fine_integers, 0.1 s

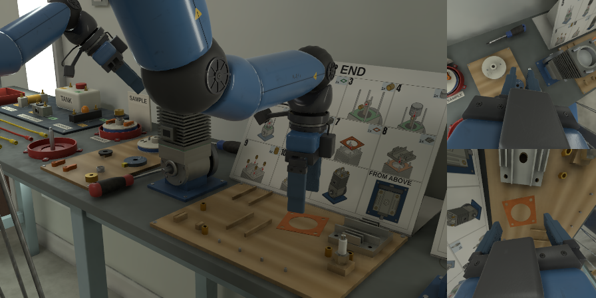R 543 -181 58, 0 0 -100, -96 -28 0, 91. L 578 295 189, 54 -40 -74, -60 -80 0, 24. Base. Camera -175 -603 415, 72 61 -31, 65 -76 0
54316,-18142,5770,25151,-18803,-59,9075,57815,29518,18944,26018,-8643,9992,2369,0,0,0

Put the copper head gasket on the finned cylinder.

54479,-18041,3323,25217,-18722,-55,9075,57817,29521,18941,26017,-8643,9993,2369,-5,-17,-1
